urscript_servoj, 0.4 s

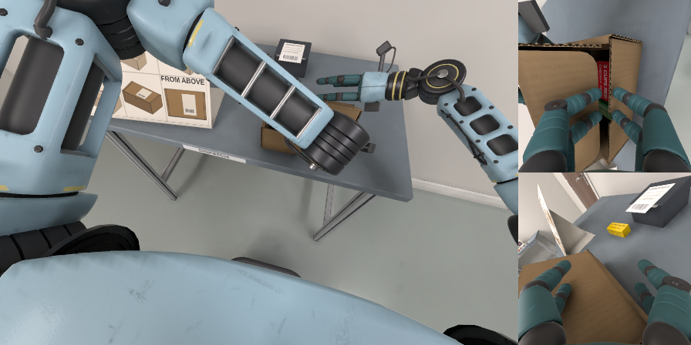R joints 63 40 -60 82 -66 50 -109, 603 -56 939, 27 86 -43, 72 -48 -50, 90, tips 18 -53 131, 19 53 131, -19 53 131, -19 -58 130. L joints 117 5 -112 115 -116 76 -65, 458 -43 915, 70 -1 -72, -72 2 -70, 14, tips 19 18 131, 19 -12 129, -19 -11 128, -19 19 131. Torso joints 600. Base. Head 14 60. Camera 117 15 1284, 48 13 -87, 25 -97 0
servoj([1.1030, 0.7024, -1.0389, 1.4325, -1.1553, 0.8769, -1.8939]) # right
rq_move(50) # right
set_thumb([0.018, -0.053, 0.131]) # right
set_index([0.019, 0.053, 0.131]) # right
set_middle([-0.019, 0.053, 0.131]) # right
set_ring([-0.019, -0.058, 0.130]) # right
servoj([2.0482, 0.0937, -1.9601, 2.0031, -2.0331, 1.3259, -1.1341]) # left
rq_move(224) # left
set_thumb([0.019, 0.018, 0.131]) # left
set_index([0.019, -0.012, 0.129]) # left
set_middle([-0.019, -0.011, 0.128]) # left
set_ring([-0.019, 0.019, 0.131]) # left
set_torso([0.600])
set_base([0.000, 0.000, 0.0000])
set_head([0.2505, 1.0454])

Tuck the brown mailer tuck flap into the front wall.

servoj([0.9774, 0.7702, -0.9949, 1.5862, -1.2181, 0.6862, -2.0945]) # right
set_thumb([0.019, -0.053, 0.131]) # right
set_ring([-0.019, -0.050, 0.131]) # right
servoj([2.0467, 0.0586, -1.9895, 2.0517, -2.1134, 1.3663, -1.0299]) # left
rq_move(220) # left
set_index([0.019, -0.013, 0.129]) # left
set_middle([-0.019, -0.015, 0.130]) # left
set_ring([-0.019, 0.017, 0.131]) # left
set_base([0.000, 0.000, 0.0002])
